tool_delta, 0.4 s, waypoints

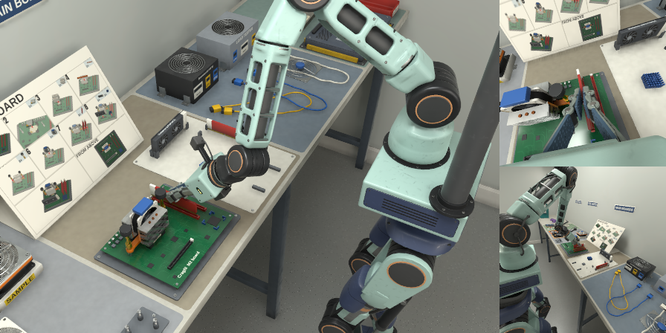R -165 937 908, -62 71 34, 48 0 87, 4. Base. Camera 1008, 1 68 73, 100 -2 0

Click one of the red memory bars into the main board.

R498501502500500500496 B500500500
